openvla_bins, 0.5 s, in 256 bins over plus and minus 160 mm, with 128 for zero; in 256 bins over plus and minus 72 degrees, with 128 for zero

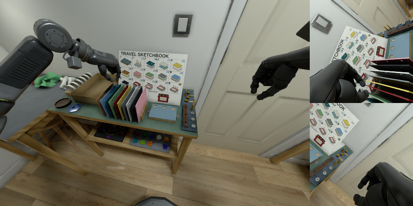R 305 -31 305, 1 74 68, 7 -68 73, 5, tips 15 31 124, 16 60 125, 6 43 73, -10 40 65, -22 39 59. L -183 -111 469, -4 53 85, -85 43 -31, 1, tips 15 -34 124, 16 -58 125, 6 -43 74, -10 -40 65, -21 -39 59. Base. Head 4 33. Camera 1261, -1 -73 -68

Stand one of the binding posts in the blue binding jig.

128 128 128 128 128 128 21 128 128 128 128 128 128 128 128 128 128 128 128 128 128 128 112 137 138 136 147 154 2 128 131 129 128 123 130 128 128 129 128 129 129 128 128 129 128 128 128 128 128
